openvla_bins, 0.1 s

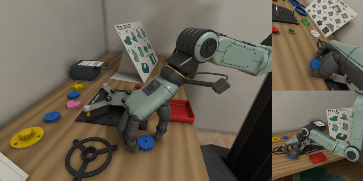R 25 127 380, -2 88 48, -93 17 -33, 52, tips 19 19 149, 31 90 150, 8 91 150, -14 51 69. Camera 317, 2 -88 -48

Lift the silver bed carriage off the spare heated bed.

128 121 125 128 128 128 154 128 125 128 128 130 128 128 131 128 128 128 129
